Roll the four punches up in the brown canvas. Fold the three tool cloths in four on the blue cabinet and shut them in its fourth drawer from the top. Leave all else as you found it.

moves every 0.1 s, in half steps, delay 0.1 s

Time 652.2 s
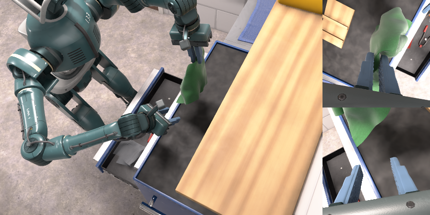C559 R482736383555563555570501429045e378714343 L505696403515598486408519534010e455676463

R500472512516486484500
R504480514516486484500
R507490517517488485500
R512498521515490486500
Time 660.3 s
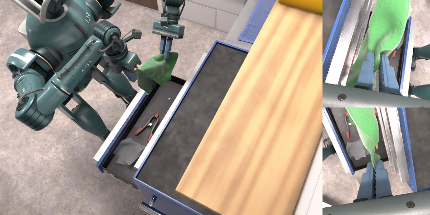C559 R450712405515599493583483447002e389678357 L473736442474575439412508547010e480705550

L498506501
hold
hold
hold
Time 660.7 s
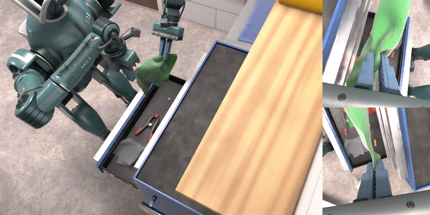C559 R449712405515599492583483447002e389677358 L472737442473574439412507547010e480706550

hold
hold
hold
hold
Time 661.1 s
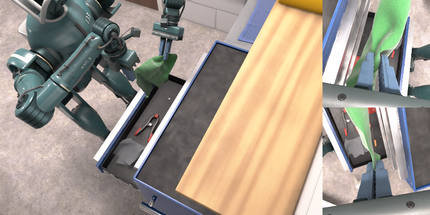C559 R449712405515599492583483447002e389677358 L472737442473574439412507547010e480706550

hold
hold
hold
hold
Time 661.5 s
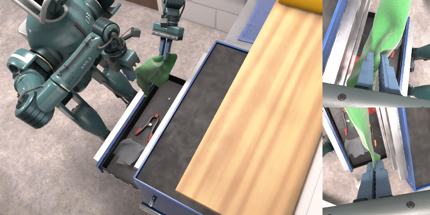C559 R449712405515599492583483447002e389677358 L472737442473574439412507547010e480706550

hold
hold
hold
hold
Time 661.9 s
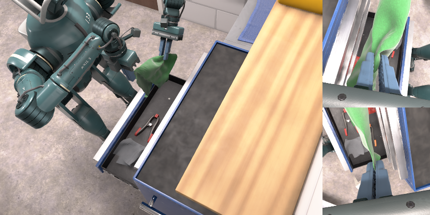C559 R449712405515599492583483447002e389677358 L472737442473574439412507547010e480706550

hold
hold
hold
hold
hold
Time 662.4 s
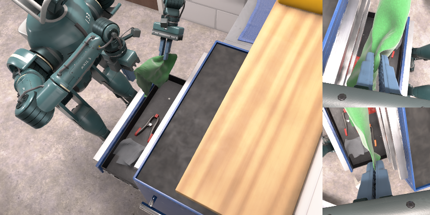C559 R449712405515599492583483447002e389677358 L472737442473574439412507547010e480706550

hold
L498504497
L495508491498500501510
L493514488498500501505
L492518486500500500508
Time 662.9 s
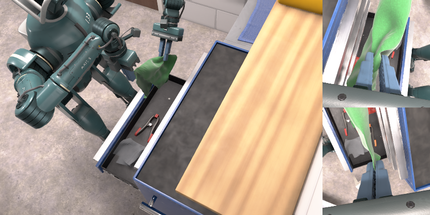C559 R449712405515599492583483447002e389677358 L472738441473574438412507547019e481707549

L491520484
L491518484500500500513
L493514488
L495510491
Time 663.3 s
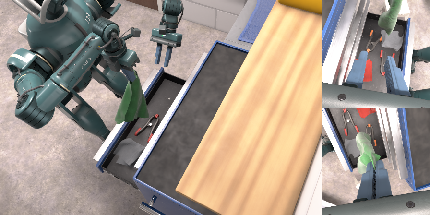C559 R449712405515599492583483447002e389677358 L470742438472574439412507547030e482707546

L497506495
hold
hold
hold
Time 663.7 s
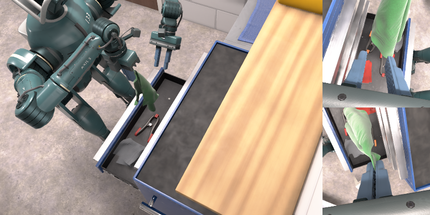C559 R449712405515599492583483447002e389677358 L469743437472574438412507547030e482708546

hold
hold
hold
hold
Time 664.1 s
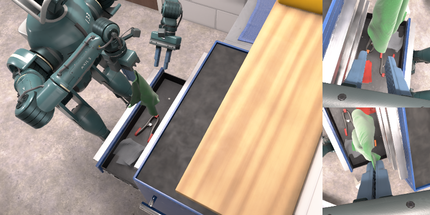C559 R449712405515599492583483447002e389677358 L469743437472574438412507547030e482708546

hold
hold
hold
L506500510498500501503
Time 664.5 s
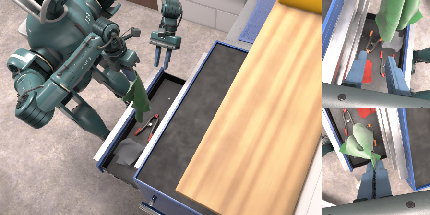C559 R449712405515599492583483447002e389677358 L469743437473574438412507547030e482708546

L514502524495500503506
L520506535491500508500
L523508540488500512504
L520512535487500510500
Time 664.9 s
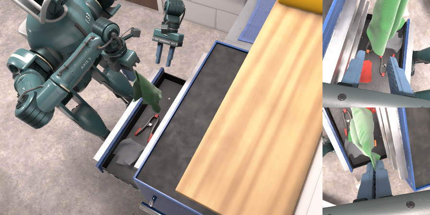C559 R449712405515599492583483447002e389677358 L472744442470569435412505547040e478712554

L514516524487502510500
L509522516487502510500
L508528509485502511503
L504536507485502511500
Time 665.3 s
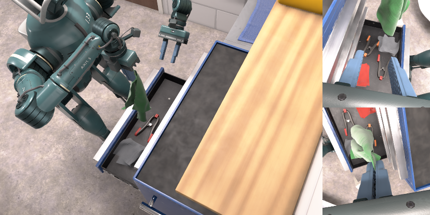C559 R449712405515599492583483447002e389677358 L475748447464560428412503547043e475717560

L503544505485504511500
L502550503485504511500e497522499
L502552503487502510503
R500500500 L501546502489502509500
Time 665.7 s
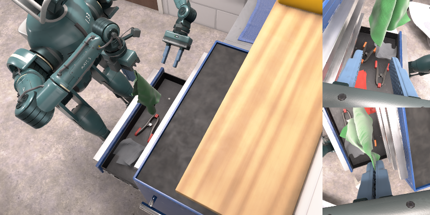C559 R449712405515599492583483448002e389677358 L476758448457548423413501549046e474722561

L500536500492502507500
L500518500
L500506500
L500500500500500500500
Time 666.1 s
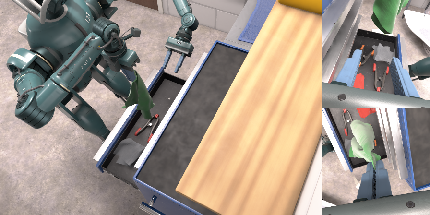C559 R449712405515599492583483447002e389677358 L476764449455542421413500550046e473725560

hold
L500500500
hold
hold
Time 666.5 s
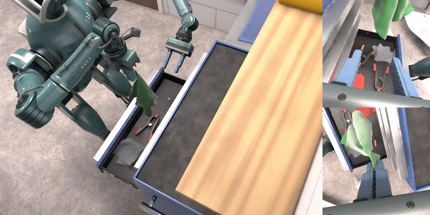C559 R449712405515599492583483447002e389677358 L476764449455542421413500550046e474725560

hold
hold
hold
hold
